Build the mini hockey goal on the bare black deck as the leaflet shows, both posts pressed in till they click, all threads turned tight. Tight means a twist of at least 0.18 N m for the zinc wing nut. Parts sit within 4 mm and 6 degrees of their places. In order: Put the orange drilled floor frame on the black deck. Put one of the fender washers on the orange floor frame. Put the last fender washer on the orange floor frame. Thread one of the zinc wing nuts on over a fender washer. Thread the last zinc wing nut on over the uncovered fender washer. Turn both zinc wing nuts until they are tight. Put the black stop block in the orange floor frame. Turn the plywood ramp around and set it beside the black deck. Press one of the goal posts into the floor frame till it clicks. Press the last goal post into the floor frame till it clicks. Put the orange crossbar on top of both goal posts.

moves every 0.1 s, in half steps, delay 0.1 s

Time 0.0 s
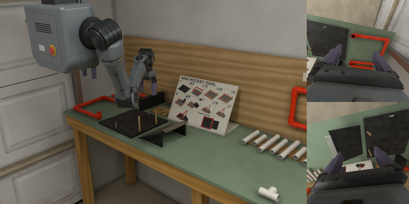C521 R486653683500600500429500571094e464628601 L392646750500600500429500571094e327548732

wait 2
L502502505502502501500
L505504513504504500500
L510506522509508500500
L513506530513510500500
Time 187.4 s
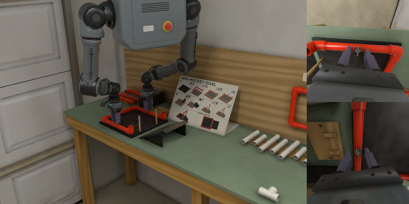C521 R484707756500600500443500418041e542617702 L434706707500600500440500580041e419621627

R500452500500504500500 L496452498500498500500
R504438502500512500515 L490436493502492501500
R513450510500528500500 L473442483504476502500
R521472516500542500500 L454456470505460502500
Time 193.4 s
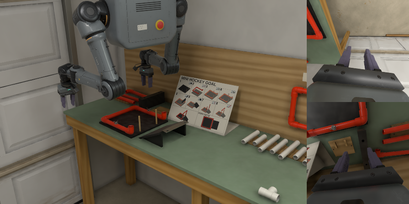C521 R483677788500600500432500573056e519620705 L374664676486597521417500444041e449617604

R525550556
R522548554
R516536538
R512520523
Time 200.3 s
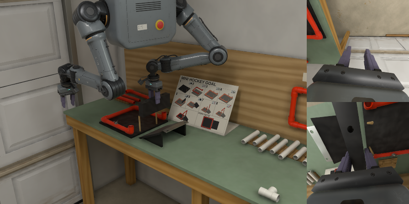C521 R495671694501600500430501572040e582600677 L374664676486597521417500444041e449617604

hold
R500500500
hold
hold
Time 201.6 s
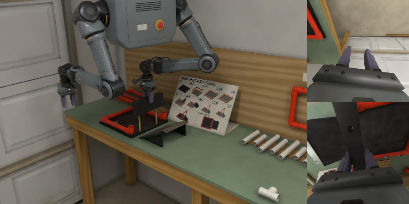C521 R485674705500600500431500572040e568609670 L374664676486597521417500444041e449617604

R499510502
hold
hold
hold
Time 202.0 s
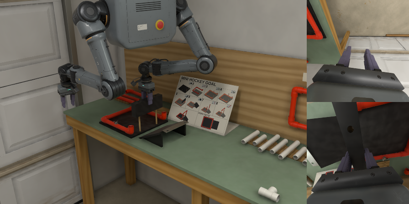C521 R484677706500600500431500572040e567610671 L374664676486597521417500444041e449617604

R500502500
R500506500
R500508500
R500508500
R500506500
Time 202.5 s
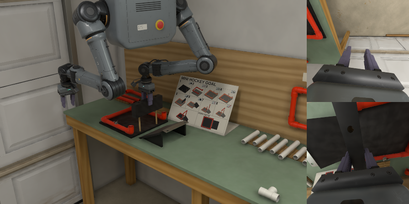C521 R484678706500600500431500572040e567610671 L374664676486597521417500444041e449617605

R500504500
R500502500
hold
hold
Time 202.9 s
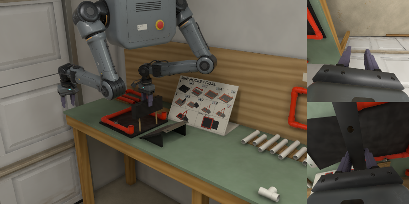C521 R484680706500600500431500572040e566610671 L374664676486597521417500444041e449617605

R500510500
R500526500
R500544500
R500560500
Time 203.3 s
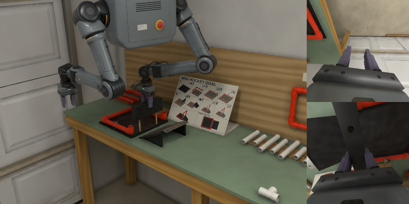C521 R484683706500600500431500572040e566610672 L374664676486597521417500444041e449617604

R500566500e490510517
R500562500e488510521
R500548500
R500532500
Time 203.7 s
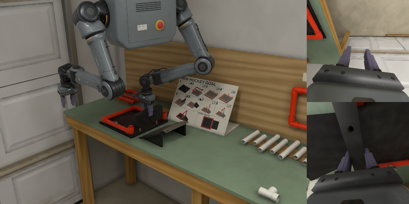C521 R484697706500600500431500572040e564612676 L374664676486597521417500444041e449617604

R500522500
R499516502
hold
R500500500
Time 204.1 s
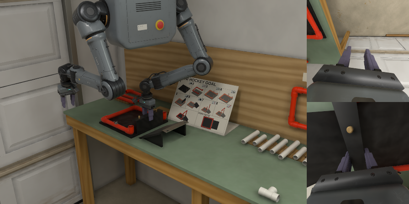C521 R484703706500600500431500572040e562613677 L374664676486597521417500444041e449617604

hold
hold
R500502500500500500516
hold
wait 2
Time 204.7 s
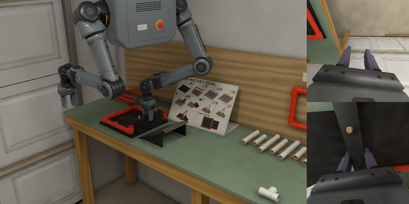C521 R484703706500600500431500572043e562613677 L374664676486597521417500444041e449617604

hold
hold
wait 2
R500486500 L512498497499500497523
R500470500 L531498494497500497500
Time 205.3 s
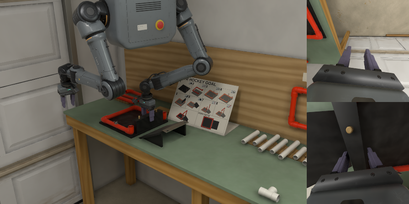C521 R484703706500600500431500572056e562613677 L374664676487597521417500444041e449617604

R500446504500496500500 L557498491496500494500
R498430510504490502500 L580496484493502492500
R494442528512476503500 L601496482490504493500
R486464544517462506508 L615500480488504492500
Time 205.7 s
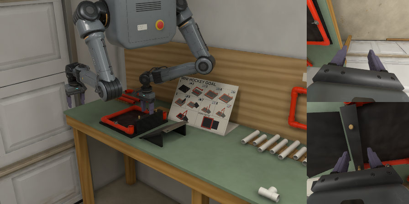C521 R483691708499600503426497568056e565612675 L388663673491598517417502445064e447615593

R481474555522452506500 L622508479485506493500
R479478556523446504500 L624516480485508493500
R476482553522444501500e509484610 L620524482487508494500
R476486544522444499500e502480611 L622530488490508493500
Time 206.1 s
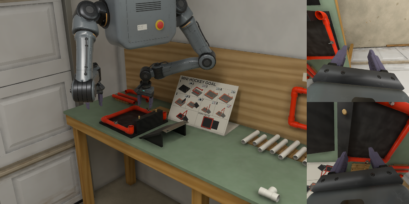C521 R479685719492598517407486534064e570610694 L415666669496600506414500449064e422609575

R477488540521446497500e494478600 L621534491494506495500
R478492534519444493500e486478588 L622536494495504496500
R477494531518444490500e480480577 L618534497497502497500
R479494528518444489500e476482566 L619534499497502497500
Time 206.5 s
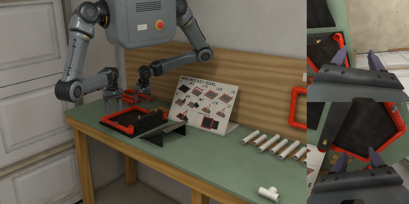C521 R474683728485595528401488490064e569605717 L441673666498600501412499452064e404611583

R479494521517444486500e476482557 L621532500
R480496519516444485500e474484552 L618528501
R483498518514446484500 L607520501
R484498517515446482500 L593512499
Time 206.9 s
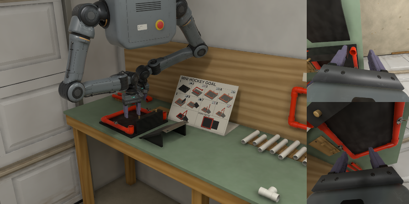C521 R469682733482593533414502448064e563601731 L467680666499600500412499453064e403617600

R483496512515444482500 L566506500499500497500
R482496510513444482500 L538502500
R486496507511446481500 L518500499
R487496505511446481500 L505500502501500498500
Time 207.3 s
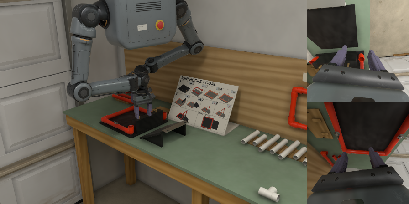C521 R466681735480592535445519419064e558598739 L479681665499600500412499453064e409620609

R488496508513444482500e475484530
R487496505511444481500e473484530
R488494503509444480500e474488523
R487492500509446480500 L498500499
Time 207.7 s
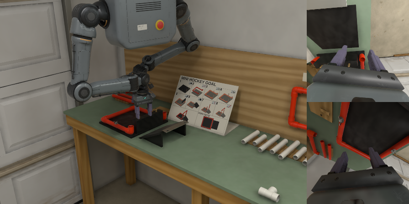C521 R463680737479591535487533406064e552595745 L480681666500600500412500453064e409620609

R487494499509444480500
R486494498508444482500
R487492499507444481500
R486494496505444480500
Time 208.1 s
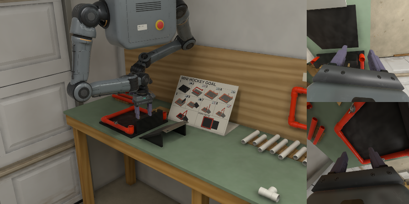C521 R460678737478592532533538413064e547592749 L479681665500600500412500453064e409620609

R485494493505444480500e463490518 L500500500
R485494493505444480500e460486521
R484496493502444481500
R483498490499444482500
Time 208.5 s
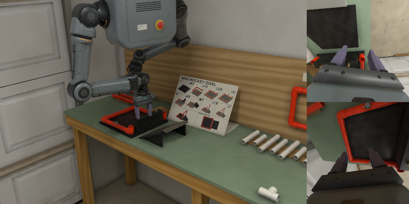C521 R457677735479594526571532438064e539590753 L479681666500600500412500453064e409620609

R483500490498444481500
R483502490498444481500
R481504489495442482500
R481506489495442482500
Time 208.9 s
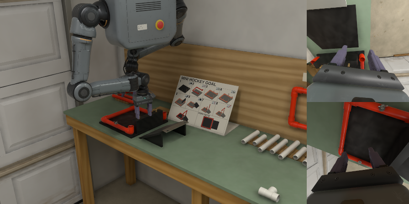C521 R453677733484597516595520475064e530588756 L479681665500600500412500453064e409620609

R481508489494444484500
R482510487492444483500
R483510488494446484500
R481510489493452486500
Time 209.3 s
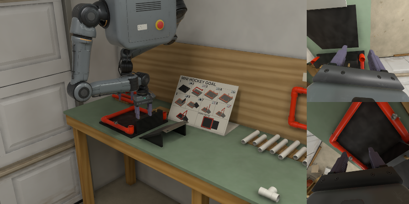C521 R449679730492600505598507518064e519586757 L479681666500600500412500453064e409620609

R484510491494460489500
R488506492495468491500
R494504495498480495500
R495502498499488497500e484492501
